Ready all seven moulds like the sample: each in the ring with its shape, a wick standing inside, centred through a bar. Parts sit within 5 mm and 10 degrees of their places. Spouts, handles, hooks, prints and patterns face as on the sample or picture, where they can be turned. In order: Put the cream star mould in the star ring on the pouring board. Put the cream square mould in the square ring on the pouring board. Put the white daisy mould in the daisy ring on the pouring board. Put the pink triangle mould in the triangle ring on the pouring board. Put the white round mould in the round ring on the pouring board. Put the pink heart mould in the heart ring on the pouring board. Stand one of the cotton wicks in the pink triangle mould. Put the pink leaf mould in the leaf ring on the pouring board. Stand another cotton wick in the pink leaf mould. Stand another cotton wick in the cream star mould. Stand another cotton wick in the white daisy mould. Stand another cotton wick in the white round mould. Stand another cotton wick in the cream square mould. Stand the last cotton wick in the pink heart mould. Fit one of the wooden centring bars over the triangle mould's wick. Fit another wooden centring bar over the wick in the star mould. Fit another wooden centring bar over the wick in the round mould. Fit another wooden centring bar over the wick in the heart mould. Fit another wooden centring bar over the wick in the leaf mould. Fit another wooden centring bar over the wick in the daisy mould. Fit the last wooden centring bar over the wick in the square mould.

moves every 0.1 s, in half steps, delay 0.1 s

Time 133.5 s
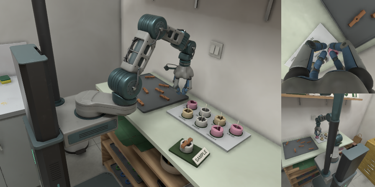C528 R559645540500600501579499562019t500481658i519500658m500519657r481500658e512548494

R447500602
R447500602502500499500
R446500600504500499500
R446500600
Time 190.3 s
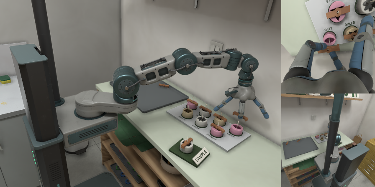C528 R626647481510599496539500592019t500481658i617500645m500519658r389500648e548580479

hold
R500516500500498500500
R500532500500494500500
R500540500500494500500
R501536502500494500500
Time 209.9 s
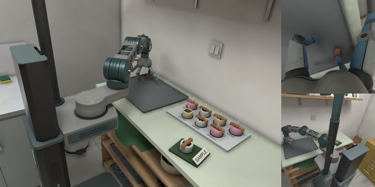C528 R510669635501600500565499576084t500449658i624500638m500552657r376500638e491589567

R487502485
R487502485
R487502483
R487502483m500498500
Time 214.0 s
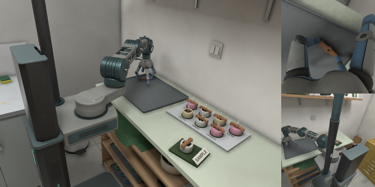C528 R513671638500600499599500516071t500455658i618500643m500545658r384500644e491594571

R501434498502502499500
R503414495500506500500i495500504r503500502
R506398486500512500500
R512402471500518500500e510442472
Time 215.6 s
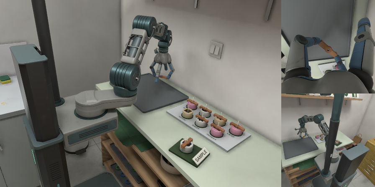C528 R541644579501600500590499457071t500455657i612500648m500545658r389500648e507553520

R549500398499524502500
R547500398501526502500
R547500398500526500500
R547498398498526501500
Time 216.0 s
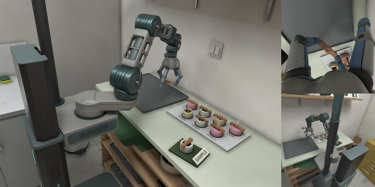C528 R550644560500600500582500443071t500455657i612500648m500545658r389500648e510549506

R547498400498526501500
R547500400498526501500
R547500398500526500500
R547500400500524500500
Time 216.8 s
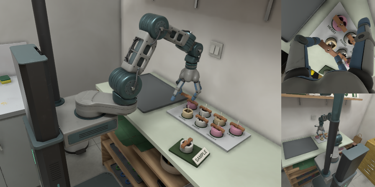C528 R569645520500600500561500421071t500455657i612500648m500545658r389500648e515547484

R508514485500500500500e507502496
R503506495
hold
hold
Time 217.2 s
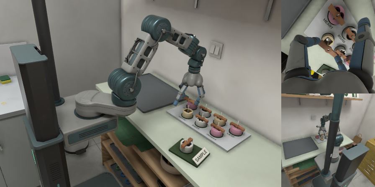C528 R570647516500600500561500420071t500455657i612500648m500545658r389500648e516547484

hold
R500516500
R498534499
R498542499
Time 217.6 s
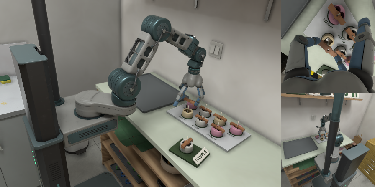C528 R570651516500600500561500420071t500455657i612500648m500545658r389500648e517548484

R500540500
R500538500
R500536500
R500534500
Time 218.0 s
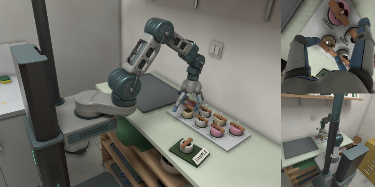C528 R570659516500600499561500420071t500455657i612500648m500545658r389500648e520551486

R500530500t500502500m500496499
R500518500t500501500m500499500
Rt500499500m500501500
Rt500497500m500503500
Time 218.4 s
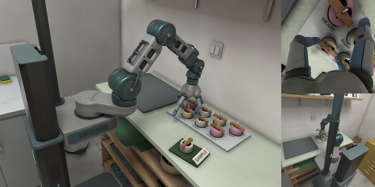C528 R570663516500600500561500420073t500454658i612500648m500546658r389500648e522553487

Rt500497500m500503500
hold
Ri506500496r494500496
Rt500499500i509500493m500501500r491500494
Ri509500492r491500493
Ri507500494r493500494
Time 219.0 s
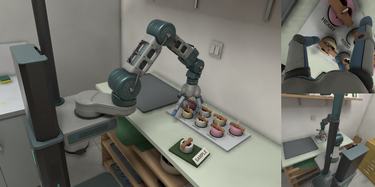C528 R570663516500600500561500420078t500452658i618500644m500548658r382500643e522553487

hold
hold
R500478500r498500498
R500454500t500494500i501500499m500506500r499500499
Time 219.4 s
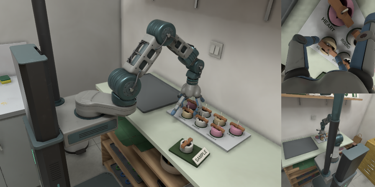C528 R570663516500600500561500420079t500451658i623500639m500549658r377500639e521552487

R498426499t500482500m500518500
R494408495t500472500m500528500
R479400485t500466500m500535500
R460408470t500475500m500526500
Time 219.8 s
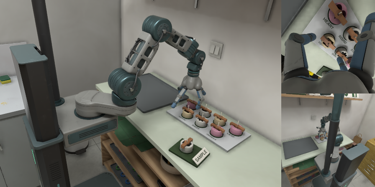C528 R569646515501600500561500420123t500428658i624500639m500570658r376500638e513545482

R436436453t500487500m500518499
R419464441t500494499
R411484433e422478429
R408496432
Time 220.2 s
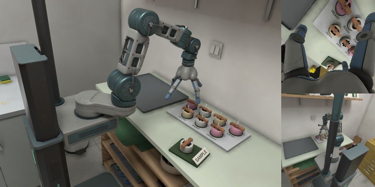C528 R555634505501600500561499420160t500408658i624500639m500593658r376500638e496538469

R406500430
R407500434
R412500437
R421502440
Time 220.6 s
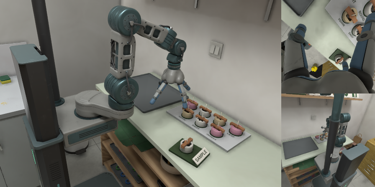C528 R536634491501600500561499421160t500407657i624500639m500593658r376500638e478537454

R438502454e447504449
R457502469e467502460
R478500484
R494500495
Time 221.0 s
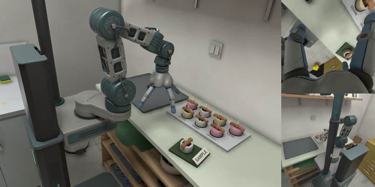C528 R524634481501600500561499421160t500407657i624500639m500593658r376500638e470537446

hold
hold
hold
hold
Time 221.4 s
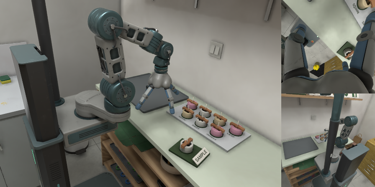C528 R524634482500600500561500420160t500407657i624500639m500593658r376500638e470537446

hold
hold
hold
hold
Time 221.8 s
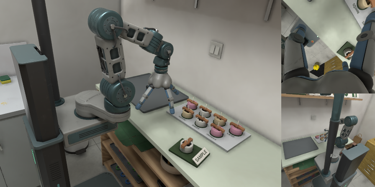C528 R524634482500600500561500420160t500407657i624500639m500593658r376500638e470537446

hold
hold
hold
hold
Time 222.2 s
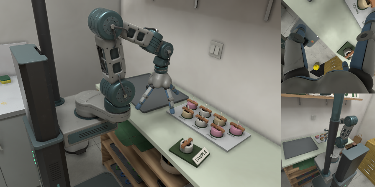C528 R524634482500600500561500420160t500407657i624500639m500593658r376500638e470537446

done
